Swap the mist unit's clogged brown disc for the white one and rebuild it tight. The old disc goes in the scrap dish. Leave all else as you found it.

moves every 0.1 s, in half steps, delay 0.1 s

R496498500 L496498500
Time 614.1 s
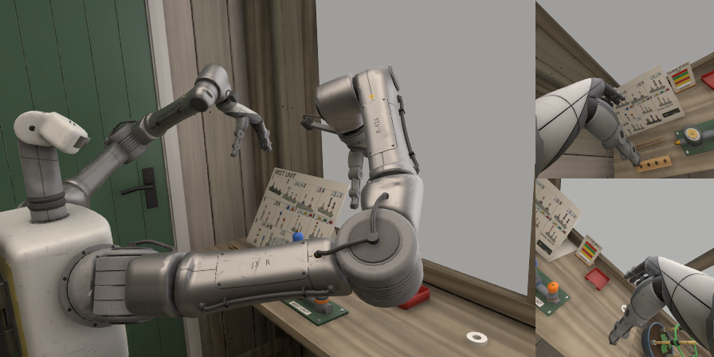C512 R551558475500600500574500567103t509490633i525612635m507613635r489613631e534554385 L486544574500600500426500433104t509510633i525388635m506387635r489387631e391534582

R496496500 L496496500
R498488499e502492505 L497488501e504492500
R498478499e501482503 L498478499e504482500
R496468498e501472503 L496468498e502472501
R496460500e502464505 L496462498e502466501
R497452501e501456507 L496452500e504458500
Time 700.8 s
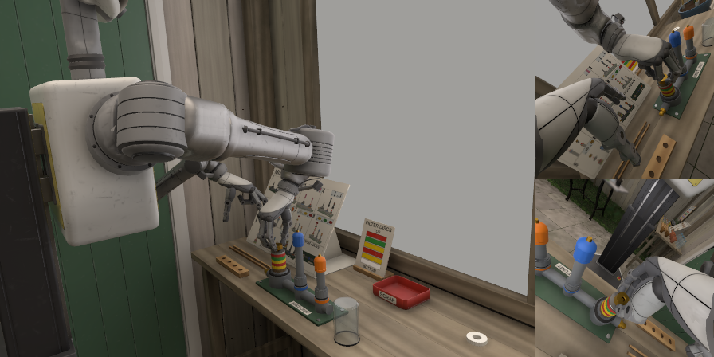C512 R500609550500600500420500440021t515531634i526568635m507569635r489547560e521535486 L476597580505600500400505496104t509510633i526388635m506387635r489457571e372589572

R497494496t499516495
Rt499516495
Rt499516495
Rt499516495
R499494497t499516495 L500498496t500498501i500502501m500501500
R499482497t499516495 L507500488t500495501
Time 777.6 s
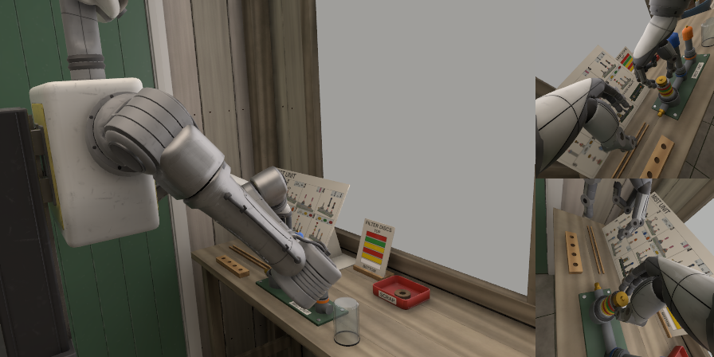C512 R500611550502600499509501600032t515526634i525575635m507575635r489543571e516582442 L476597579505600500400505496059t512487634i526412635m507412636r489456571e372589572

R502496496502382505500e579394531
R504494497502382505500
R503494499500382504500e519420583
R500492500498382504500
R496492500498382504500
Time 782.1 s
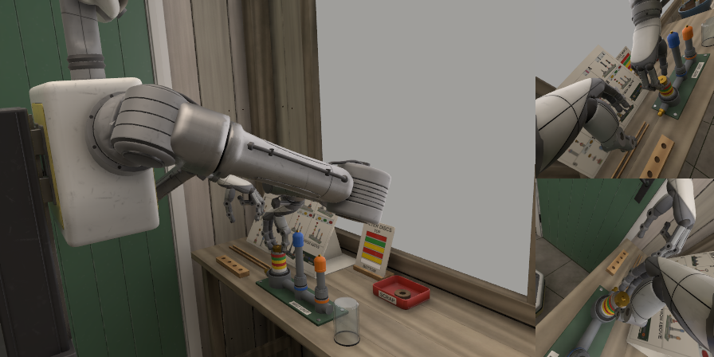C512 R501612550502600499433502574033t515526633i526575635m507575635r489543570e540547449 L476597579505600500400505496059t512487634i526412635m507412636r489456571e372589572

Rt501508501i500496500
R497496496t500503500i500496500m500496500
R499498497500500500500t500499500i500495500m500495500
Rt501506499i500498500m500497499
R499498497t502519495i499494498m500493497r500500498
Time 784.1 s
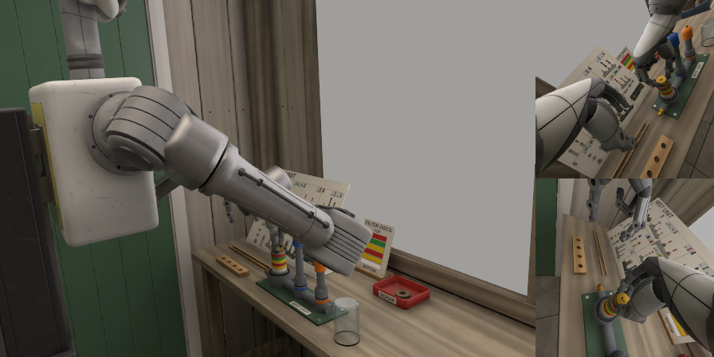C512 R500611550499600500519501598020t515532634i527567634m507570635r489546560e527571443 L476597579505600500400505496059t512487634i526412635m507412636r489456571e372589572

R505498498501564498500t503529489
R503498499501564498500t503530489e451530537
R501498498499564497500t503530489m498485494
R505498496499554497500t503529489
R507498495498538499500t503527490i498493498m498484493
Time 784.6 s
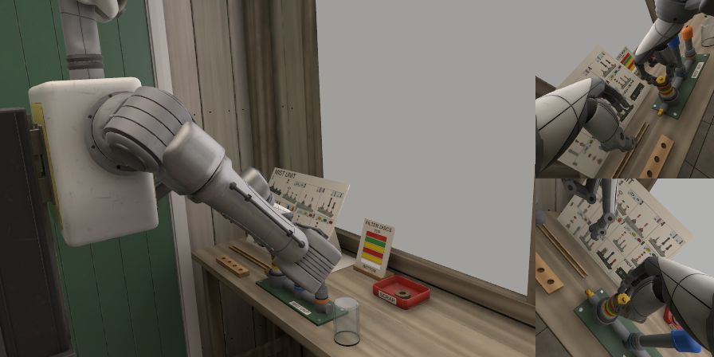C512 R499611550499600501568500573020t516532634i526566634m508571636r489546560e513581450 L476597579505600500400505495059t512487634i526412635m507412636r489456571e372589572

R508498493498528499500t503526491i498495499
R507498490499524497500t503526491
R507498490499524497500t502524492i499497499
R510500490498524499500t502522492m499485493
R500498496500500500500t502521493i499497499m499484494
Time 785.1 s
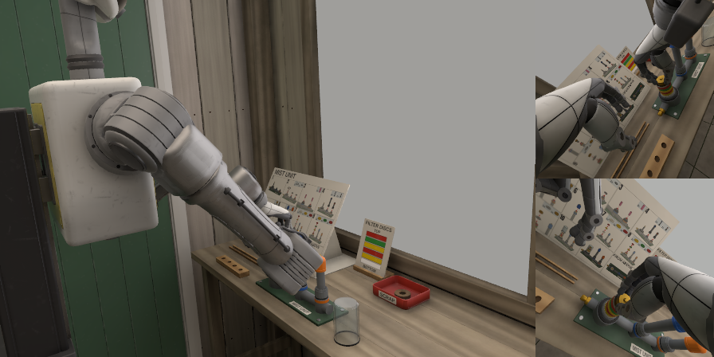C512 R499611551500600501584500554019t516533634i525565634m507572636r489546560e506584456 L476597579505600500400505495059t512487634i526412635m507412636r489456571e372589572

Rt502521493
Rt502521493
R500498496500500500500t502521493m499484493
Rt502521493
R499498497t502522493i499495498m499482493
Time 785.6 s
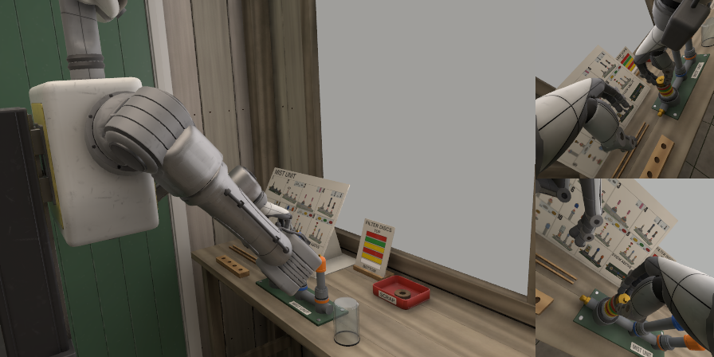C512 R499611551500600501584500554019t516533634i525566635m507572636r489546560e506584456 L476597579505600500400505496059t512487634i526412635m507412636r489456571e372589572

Rt502522492
Rt502522492
Rt502522492
Rt501522492
Rt501511497i500497499m499491497
Rt500499500i500499500m500499500
Ri500501500m500501500
hold
Rt500500499i500501500m500501500
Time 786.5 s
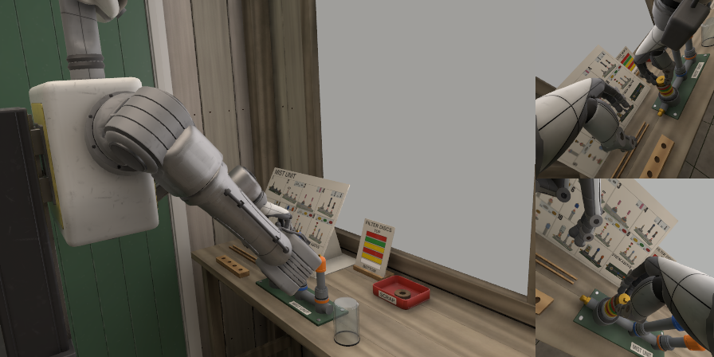C512 R499611551500600501584500554023t515531634i526567635m507574637r489546560e506584456 L476597579505600500400505496059t512487634i526412635m507412636r489456571e372589572

Rt500499500i500502500
Rt499495500i500506500m500504499
Rt499493500i500508500m500505499r500498505
Rt499495500m500503499
Ri500504501m500499500r500499506
R499486497t500498501i500502501m500499500r500499506
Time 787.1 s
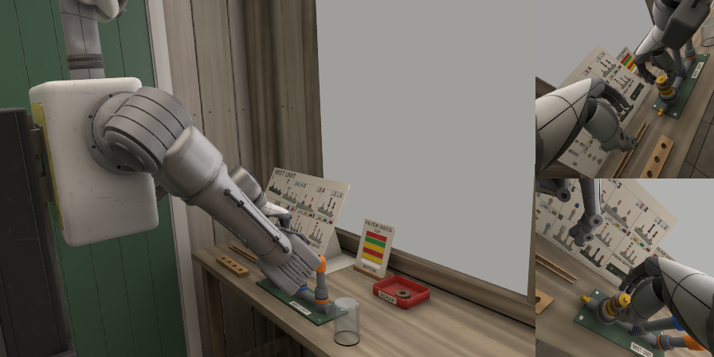C512 R499611551500600501584500554035t514525634i526575635m507579635r489544564e506584456 L476597579505600500400505496059t512487634i526412635m507412636r489456571e372589572

R500466496r500499506
R507446488500494500500t500498500i500502500m500502500
R515432472500482500500i500502500e554466488
R527424453498472499500t500498500i500503500m500502500e584448466
R536422438498464499500t500497500i500503500m500502500e586450446
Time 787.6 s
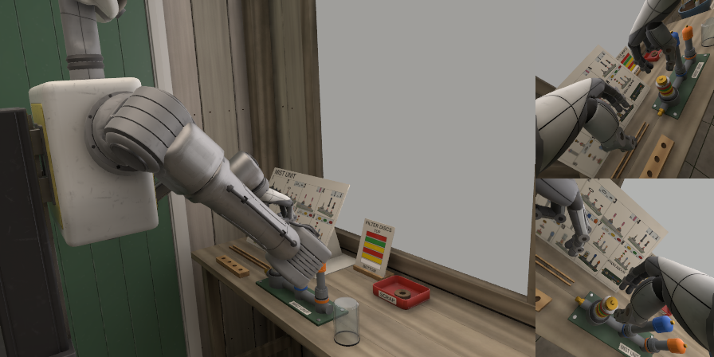C512 R501599547500600501579500561040t514523634i526579635m507579636r489543571e511581455 L476597579505600500400505496059t512487634i526412635m507412636r489456571e372589572

R543428425498460499500m500502500e575460424
R546440414500460500500t499496500i500504500m500504500e568466403
R548456406499460502500t500498500i500502500m500502500
R550474399499458502500t499495500i500504500m500504500
R551492396499460502500t500498500i500501500m500501500
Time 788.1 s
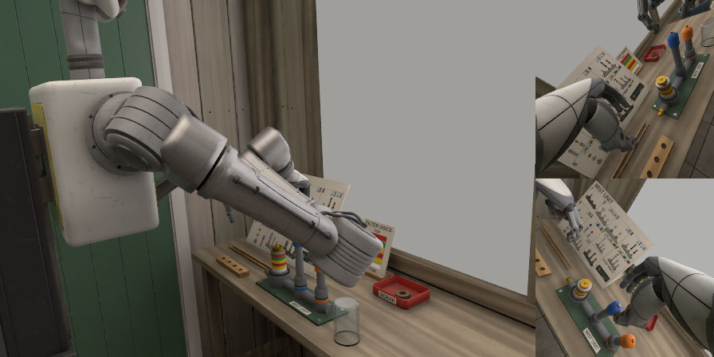C512 R513583526501600501552499585048t513519634i526583635m507583636r489543571e530570433 L476597579505600500400505496059t512487634i526412635m507412636r489456571e372589572

R550506395499460502500t499495500i500505500m500505500
R549520397499460502500t500499500i500502500m500502500
R550532399500462500500t499496500i500505500m500505500
R547544405500462500500t500499500i500501500m500501500
R544556410499462502500t499496500i500504500m500504500
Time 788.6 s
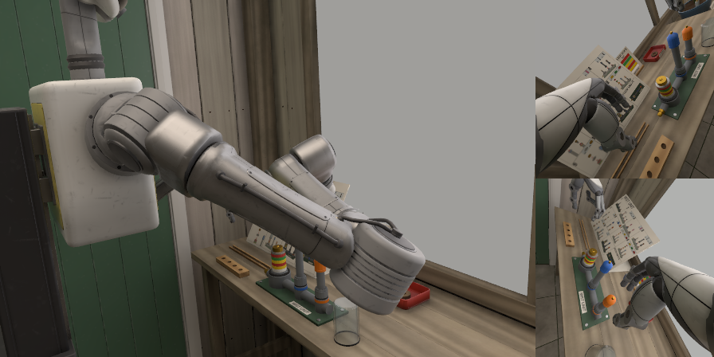C512 R526588500501600500518499598058t513514634i526588636m507588636r489543571e535561394 L476597579505600500400505496059t512487634i526412635m507412636r489456571e372589572

R541564415499462502500t500498500i500502500m500501500
R536572424500462500500t499495500i500505500m500505500
R530570441500466500500t500498500i500502500m500502500
R520560459500472500500t499495500i500504500m500505500
R513544475500482500500t499495500i500504500m500504500
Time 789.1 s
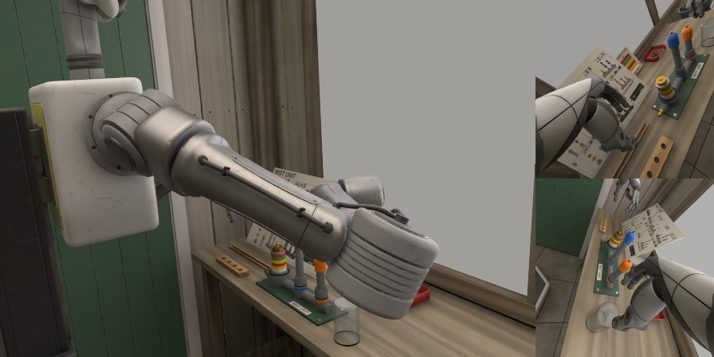C512 R536606481500600500484500599066t512510634i526592636m507592636r489543571e531549370 L476597579505600500400505496059t512487634i526412635m507412636r489456571e372589572

R505534487
R500520496
R498508499
hold
hold
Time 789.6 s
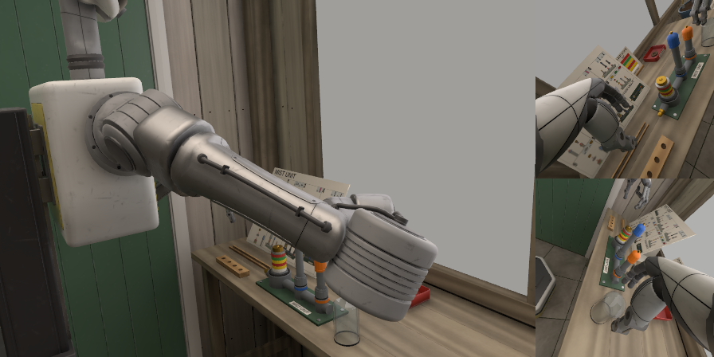C512 R537612478500600500479500598075t511505634i526596636m507596636r489543571e530549369 L476597579505600500400505496059t512487634i526412635m507412636r489456571e372589572

hold
hold
hold
R497498501
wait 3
R496510500t500501500
R494524499t500503500i500498500m500498500
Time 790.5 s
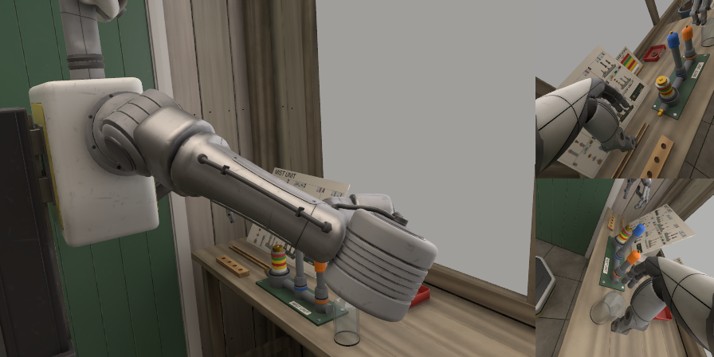C512 R537612479500600500479500598075t511505634i526596636m507596636r489543571e530549369 L476597579505600500400505496059t512487634i526412635m507412636r489456571e372589572

R495534497t500499500i500499500m500499500
R496536498t500502500i500498500m500498500
R498534499t500503500i500498500m500498500
R498528499t500511500i499495500m500494499r500500497
R498516499500500500500t500499500i500499500m500500499r500500501
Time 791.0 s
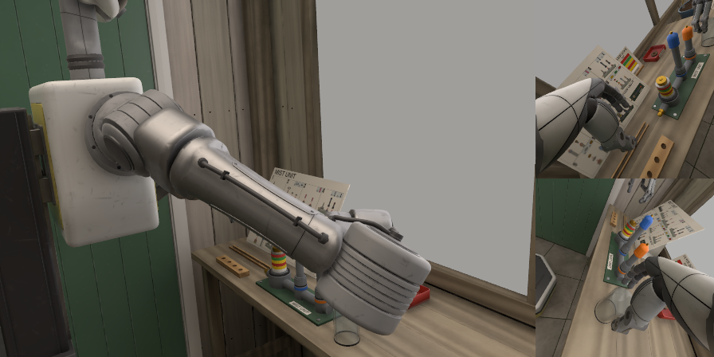C512 R536621479500600500479500598071t511507634i526594636m507594636r489543571e528554370 L476597579505600500400505496059t512487634i526412635m507412636r489456571e372589572

Rt500498500i500501500m500502500r500500501
hold
Rt500499499
Rt500499499i500499500m500498500
Rt500503500i500495500m500494500
Rt501506500i500491500m500491500
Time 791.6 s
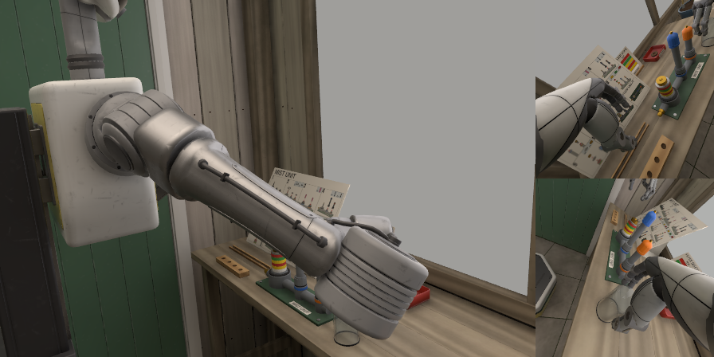C512 R536623479500600500479500598069t512508634i526594636m507594635r489543571e528555370 L476597579505600500400505496059t512487634i526412635m507412636r489456571e372589572

Rt502510500i500489500m500490500
Rt502510500i500495500m500495500
Rt500499500i500496500m500496500
Rt500506500m500497499r500500499
Rt501514498i499493499m499493498r500500497
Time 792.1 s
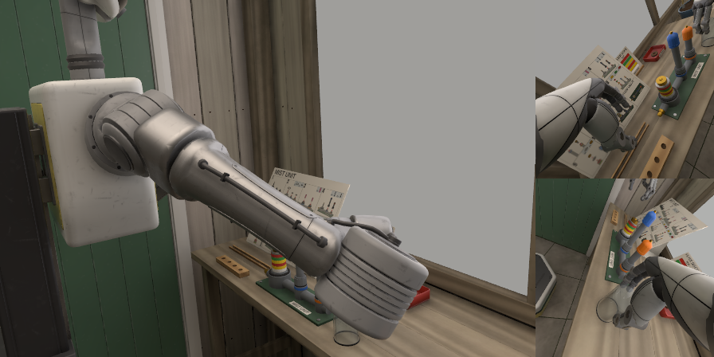C512 R536623478500600500479500598054t513514634i526584636m507585636r489543571e528555370 L476597579505600500400505496059t512487634i526412635m507412636r489456571e372589572

Rt502523496i499491498m499491497
Rt501521496r500500497
Rt501523496i499488498m500488497r500500497
Rt501522496i499487498r500500497
Rt501522496r500500497
